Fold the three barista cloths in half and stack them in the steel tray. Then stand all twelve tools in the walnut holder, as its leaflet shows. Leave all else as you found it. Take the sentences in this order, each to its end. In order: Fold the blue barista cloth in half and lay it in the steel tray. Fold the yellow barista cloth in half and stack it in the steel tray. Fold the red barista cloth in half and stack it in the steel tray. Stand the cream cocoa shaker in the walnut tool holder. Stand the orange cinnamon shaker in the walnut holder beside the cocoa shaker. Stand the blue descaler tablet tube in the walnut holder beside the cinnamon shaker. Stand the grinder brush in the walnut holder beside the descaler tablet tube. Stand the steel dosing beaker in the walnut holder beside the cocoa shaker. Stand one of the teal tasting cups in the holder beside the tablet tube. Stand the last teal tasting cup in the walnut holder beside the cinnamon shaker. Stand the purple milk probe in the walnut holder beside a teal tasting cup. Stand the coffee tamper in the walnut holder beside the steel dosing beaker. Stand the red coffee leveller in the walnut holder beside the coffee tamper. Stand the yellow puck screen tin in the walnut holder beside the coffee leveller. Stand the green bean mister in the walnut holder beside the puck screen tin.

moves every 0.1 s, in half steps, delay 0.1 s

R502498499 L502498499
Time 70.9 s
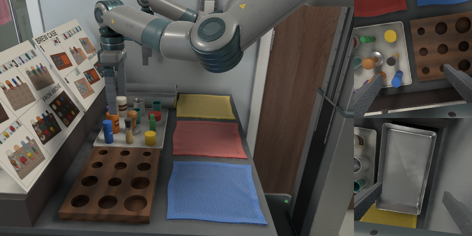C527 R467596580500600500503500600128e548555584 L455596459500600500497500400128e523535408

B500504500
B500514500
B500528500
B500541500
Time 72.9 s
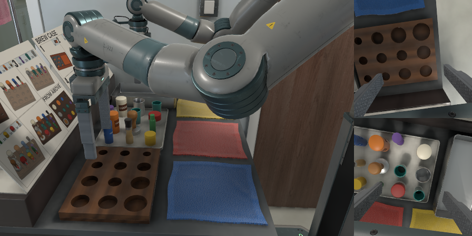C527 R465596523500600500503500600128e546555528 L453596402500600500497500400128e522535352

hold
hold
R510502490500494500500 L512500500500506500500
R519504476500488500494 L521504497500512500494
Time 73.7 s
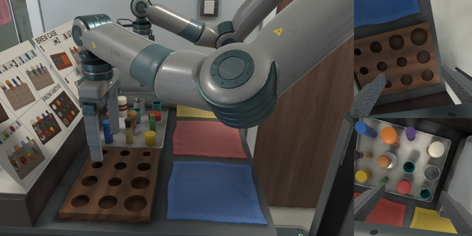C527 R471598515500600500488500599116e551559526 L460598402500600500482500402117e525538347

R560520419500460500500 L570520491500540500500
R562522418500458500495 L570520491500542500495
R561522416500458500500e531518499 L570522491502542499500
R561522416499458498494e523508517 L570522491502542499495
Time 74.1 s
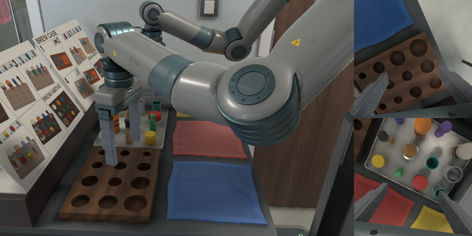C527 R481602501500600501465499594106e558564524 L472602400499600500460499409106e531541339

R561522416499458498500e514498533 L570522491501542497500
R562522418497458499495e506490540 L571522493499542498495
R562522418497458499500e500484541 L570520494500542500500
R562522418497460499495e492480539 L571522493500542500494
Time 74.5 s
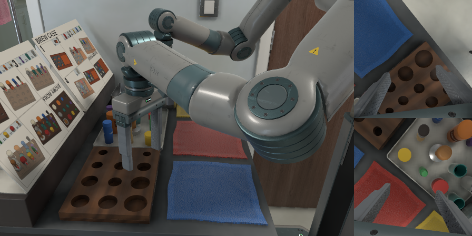C527 R491606487500600501443499582095e561563530 L483606399500600500439500421096e537543333

R562520418499460498500e482476533 L570520491500542500500
R562520418499460498495e475476525 L570522491499540498495
R562522418499458498500e481488506 L569522492500540500500
R562522418497458499494 L569522492500542500495
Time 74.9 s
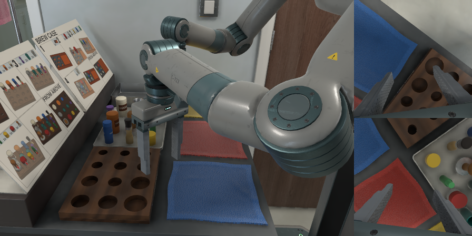C527 R501610473500600501425499567085e558560534 L494610398500600500422499438085e542543327

R562522418497458499500 L571520493500542500500
R561520416497458499495 L571520493501542497495
R561522416500458500500 L571520493502542499500
R562522418500458500495 L570522491500542500494
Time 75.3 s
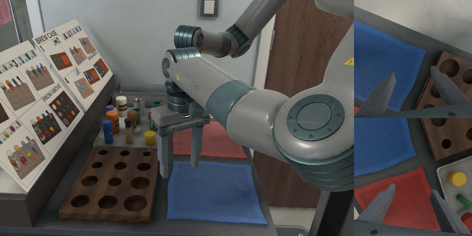C527 R513614458500600501410499544069e558562529 L507614396500600500408500462068e547543322

R562522418500458500500 L571522493500542500500
R562520418499460498495 L569522492500540500496
R559520421497460499500 L567520493499538498500
R555520426497464499497 L562520493499536498497
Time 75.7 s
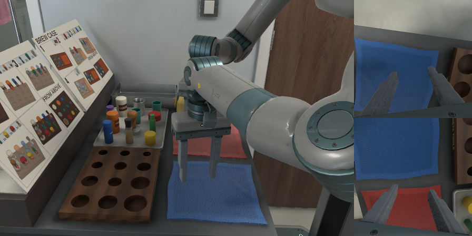C527 R521617446500600501403500524064e557564521 L517617395500600500402500482065e551543317

R549516436498468501500 L554516495500532500500
R541514446500472500500 L548514496500528500500
R532510459500478500500 L537510498500522500500
R525508470500484500500 L529508498500516500500
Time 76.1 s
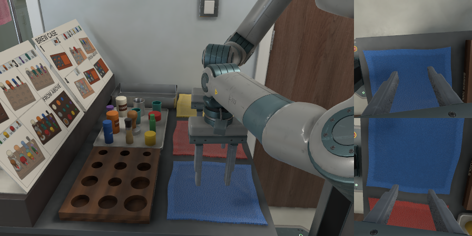C527 R528620436500600500400500507061e557565515 L525620394499600500400499499062e554543315

R515504482 L518502499500510500500
L510500501
hold
hold
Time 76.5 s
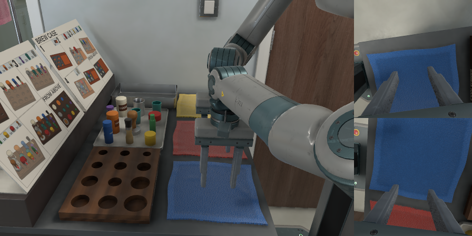C527 R530621433500600500400500503061e557566513 L527621394500600500400500503062e555543314

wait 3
R504496503 L503496501
L504496503
hold
hold
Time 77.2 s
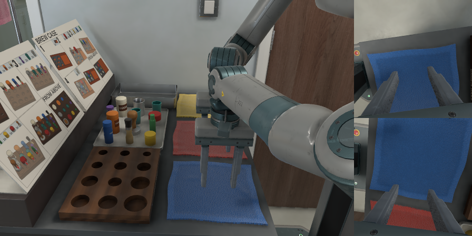C527 R530621434500600500400500503061e557566513 L527621394500600500400500503062e555543314

hold
R502510504 L501510502
R500522504 L501522502
R498540505 L499538503
R497550504 L498550505
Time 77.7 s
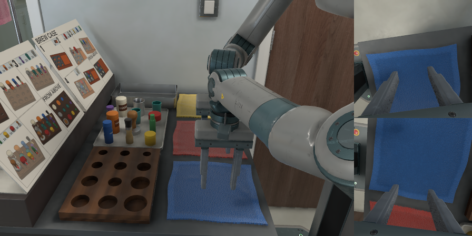C527 R530624434500600500400500503061e558566513 L527624394500600500400500503062e555544315

R497560506 L498560505500500500500
R496564505 L497564504
R496560505 L497560504
R497552504499498498500 L498552505500500500500
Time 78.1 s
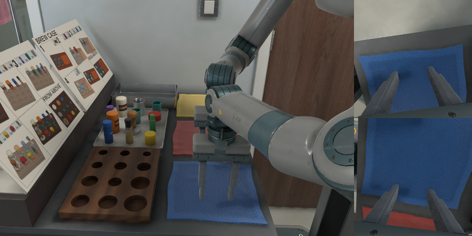C527 R529634435500600500400500504061e560567513 L527634394500600500400500503062e557548318

R499540503 L500540504
R500528504 L499528503
R501516502498500501500 L501516502
hold
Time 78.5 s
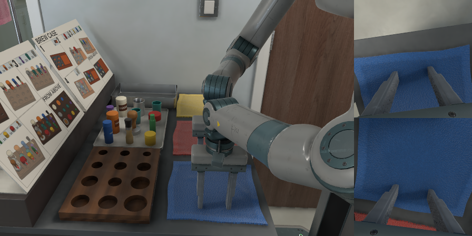C527 R529640435501600500400501503061e561568513 L526640395500600500400500503062e558549320

hold
hold
hold
R501502502 L501502502
R501504502 L501504502
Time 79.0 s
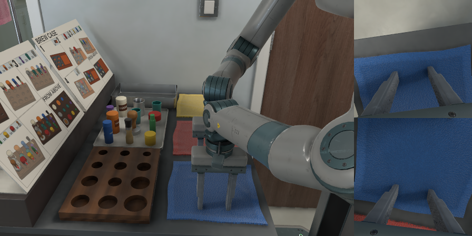C527 R529641435501600500400501503061e561568513 L526641395500600500400500503062e558550320

R502506504 L503504501
R503504501500500500497 L503504501500500500497
R503506501 L503504501
hold
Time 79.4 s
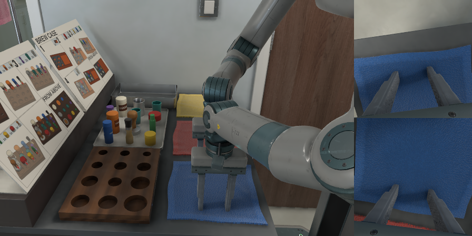C527 R529641435500600500400500503059e561568513 L526641395500600500400500503059e558550320

L503504501
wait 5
L503502501
hold
hold
R503502501500500500495 L503502501500500500495
hold
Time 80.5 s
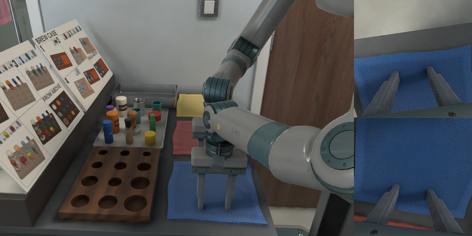C527 R529641435500600500400500503054e561568513 L526641395500600500400500503059e558550320

R504504503 L503504501
hold
hold
L503502501
hold
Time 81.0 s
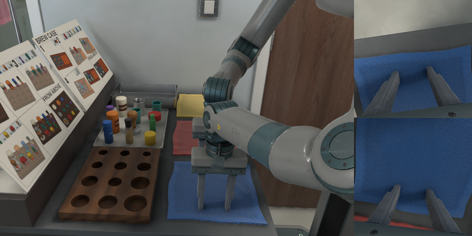C527 R529641435500600500400500503054e561568513 L526641395500600500400500503055e558550320

hold
R504504503500500500494 L503504501500500500494
hold
hold
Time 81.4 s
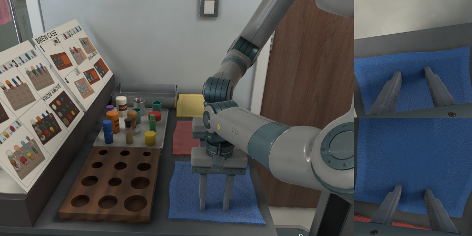C527 R529641435500600500400500503049e562568513 L526641395500600500400500503049e558550320

hold
R503504501500500500494 L503502501500500500494
hold
hold
L503504501
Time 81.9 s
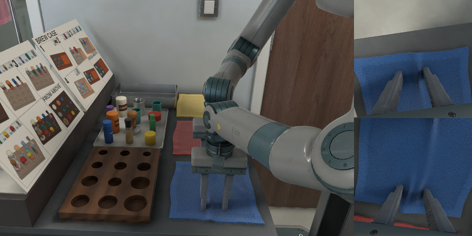C527 R529641435500600500400500503044e562568513 L526641395500600500400500503044e558550320

R501504502499500498494 L503504501500500500494
hold
hold
hold
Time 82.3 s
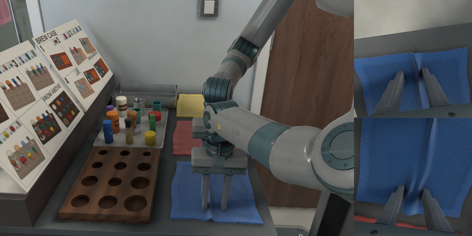C527 R529641435500600499400500503038e561568513 L526641395500600500400500503038e558550320

R502504504500500500494 L501502502499500498494
hold
L500504500
hold
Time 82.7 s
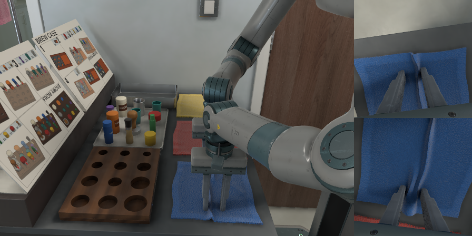C527 R529641435500600499400500503033e561568513 L526641395501600500400501503033e558550320

R504504503500500500494 L502502499500500500494
hold
hold
L503504501
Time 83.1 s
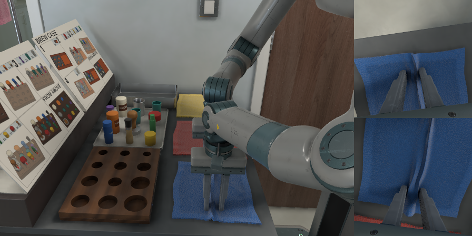C527 R529641435500600499400500503027e562568513 L526641395501600500400501503027e558550320

R504504503502500499494 L503504501500500500494
hold
hold
hold
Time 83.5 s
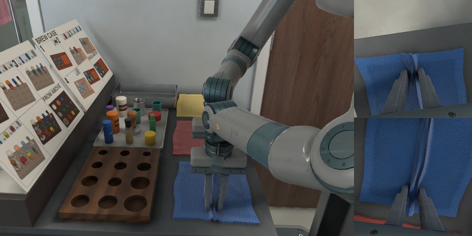C527 R529641435500600500400500502022e561568513 L526641395501600500400501503022e558550320

R502504504500500500494 L503502501500500500494
L503504501
hold
hold
R502504504500502500494 L503504501500500500494
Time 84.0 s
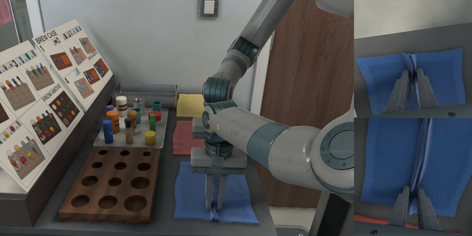C527 R529641435500600500400500502017e561568513 L526641395500600500400500503017e558550320

hold
hold
hold
R504506503500500500496 L503502501500500500496
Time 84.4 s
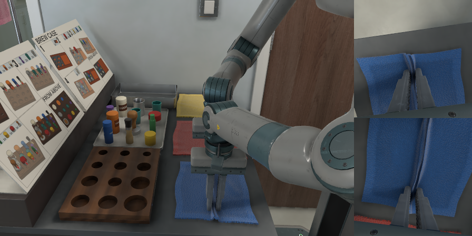C527 R529641435500600500400500503012e562568513 L526641395500600500400500503012e558550320

hold
R504504503 L502504499
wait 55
R502496504 L503494501
R502486504 L503484501
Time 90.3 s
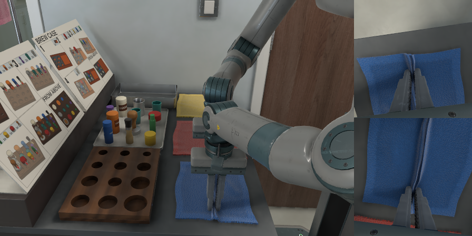C527 R529641435500600499400500503008e562568513 L526641395500600501400500503008e558550320

R501468502 L503468501
R503452501 L502452499498500501500
R503438501 L502438499
R504432503 L503432501
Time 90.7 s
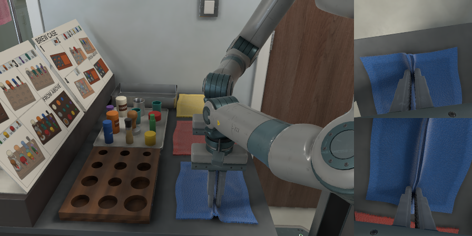C527 R529636435500600500400500503008e560567514 L526636395500600500400500503008e557548318

R501430502502500499500 L501428502
R501428502 L501428502
R500428500 L503428501
R501428502 L503428501
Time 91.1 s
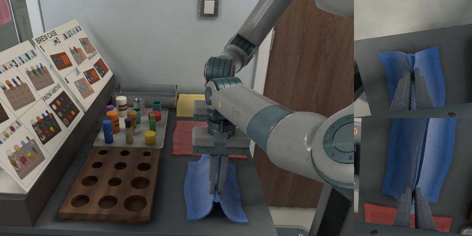C527 R529625435500600500400500503008e557566514 L526624395500600500400500503008e555545316

R503430501 L503430501
R503434501e465478499 L503434501
R501442502e453470506 L501442502
R501452502e446464509 L501450502497500499500
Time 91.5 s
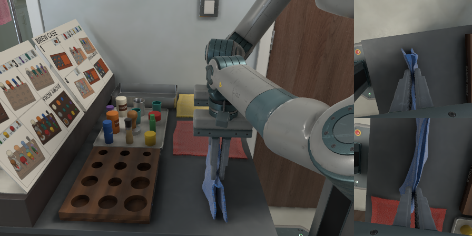C527 R529613435500600500400500503008e552563514 L526613395500600500400500503008e552541314

R501464502e452468508 L502462504
R501472502e463472507 L503472501
R504482503 L503482501
hold
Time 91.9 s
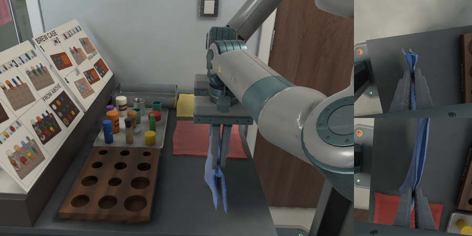C527 R529607435500600500400500503008e546558516 L526607395500600499400500503008e550540314

hold
hold
hold
hold
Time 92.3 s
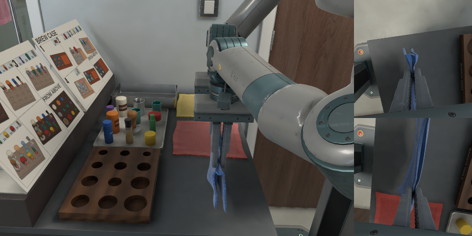C527 R529607435500600500400500503008e546558516 L526606395500600499400500503008e550540314

hold
hold
hold
hold
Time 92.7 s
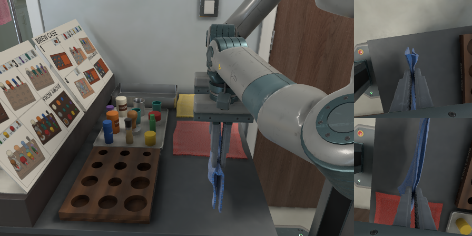C527 R529607435500600500400500503008e546558516 L526606395500600499400500503008e550540314

hold
hold
hold
hold
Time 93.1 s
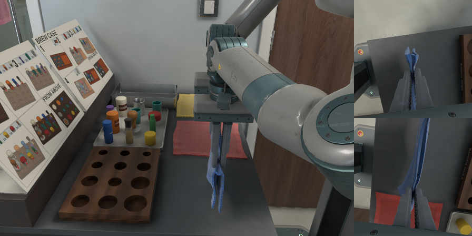C527 R529607435500600500400500503008e546558516 L526606395500600499400500503008e550540314

hold
hold
hold
hold
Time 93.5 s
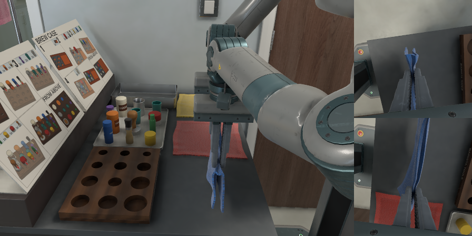C527 R529607435500600500400500503008e546558516 L526606395500600499400500503008e550540314

hold
hold
hold
hold
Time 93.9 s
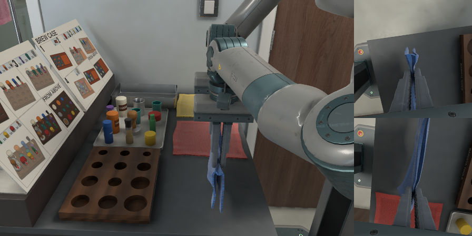C527 R529607435500600500400500503008e546558516 L526606395500600499400500503008e550540314

hold
hold
hold
R493496504501502502500e488490502 L489496504501502502500
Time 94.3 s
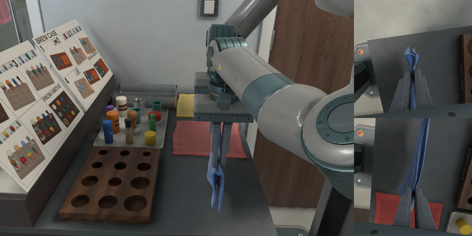C527 R529607435500600500400500503008e546558516 L526606395500600499400500503008e550540314

R483492507502506504500e478482505 L473494508502506504500
R469488510503510505500e464470509 L452492513503510505500
R458484512503514505500e454460512 L437488514504514507500
R448480513502518508500e447452511 L423484517505518509500
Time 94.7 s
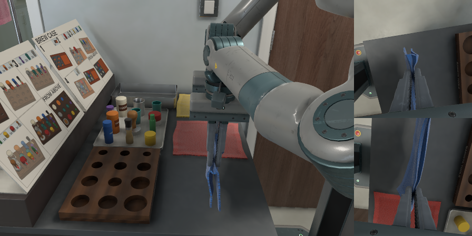C527 R526606435498600501400498507008e541554517 L521606396498600500400498507008e548538315

R441478514503520510500e444448510 L414482518505520509500
R440478515505522509500e447448507 L410480520505522509500
R439478513505522509500e455456502 L409478521506522511500
R439476513505522509500 L407478522504522511500
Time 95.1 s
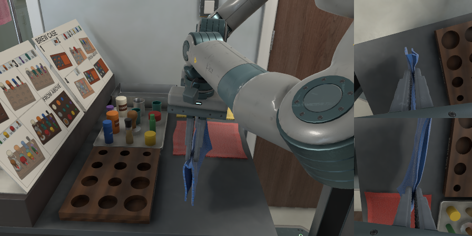C527 R515602437494600504402493518007e532546518 L507603399494600504402494518008e541535318

R438476511503522510500 L407478522504522511500
R436476512503522510500e470468496 L407480522504522511500
R436478512503522510500e463458495 L408478523506522511500
R436478512506522511500e464458493 L408478523506522511500
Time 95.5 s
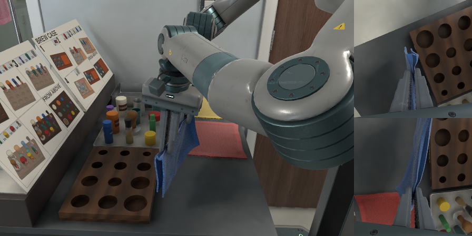C527 R505599439490599507405488530007e527540517 L491600402489599507405488530008e535531321

R436478512506522511500e471468489 L408478523504522511500
R438480511504524511500e478476485 L408478523504522511500
R437478510503524510500e481480483 L411478524504522511500
R437478510503522510500 L408476523504522511500
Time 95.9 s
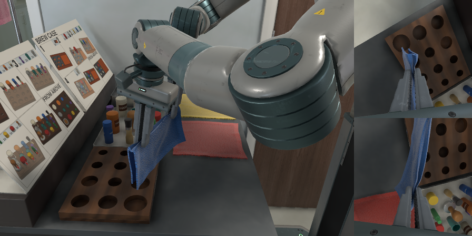C527 R494596441485598512411481542007e523536515 L475597406485598512411482541008e529528326

R437478510505522509500 L409476525506522511500
R434480509506522511500 L409476525506522511500
R434480509506522511500 L409476525504522511500
R436480508504522511500 L410476527504522511500
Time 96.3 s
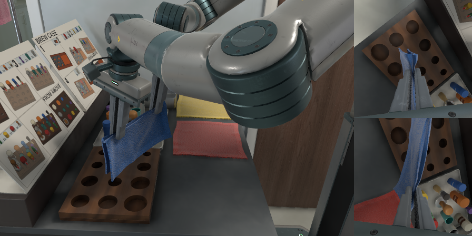C527 R482593442482597517418476552007e520533511 L459594409482597517418476552008e523524331

R436480508504522511500 L410474527504522511500
R438480507504522511500 L415476529506522511500
R441482505503520510500 L420476526503520510500
R448484506502516508500 L432480522503518510500
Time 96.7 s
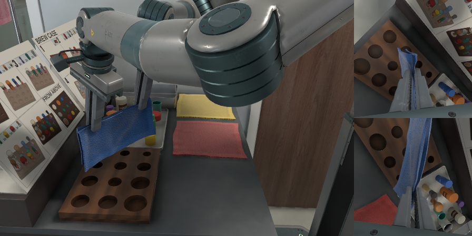C527 R470589443479595522428470562007e518529506 L443590414479595522428470562008e517521339

R455486506502514508500 L442482518502514508500
R468488504503512505500 L456486515501510506500
R477490504503510505500 L468488513503508505500
L482490508
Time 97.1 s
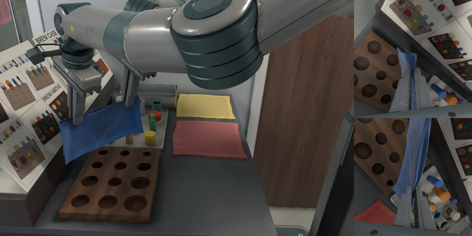C527 R464588444478594525433467566007e516527503 L434588417478594524433467566008e514519344

hold
hold
R501498502
hold
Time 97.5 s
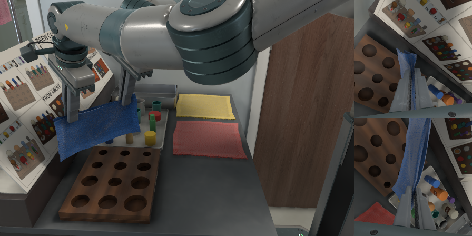C527 R462587444477594526435466567007e516527503 L433587417477594526434465567008e513518345

L503498501
R503498501
hold
hold
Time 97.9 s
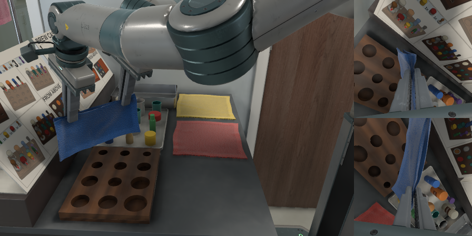C527 R462587444477594526435466567007e516527503 L433587417477594526434465567008e514518345

hold
hold
hold
hold
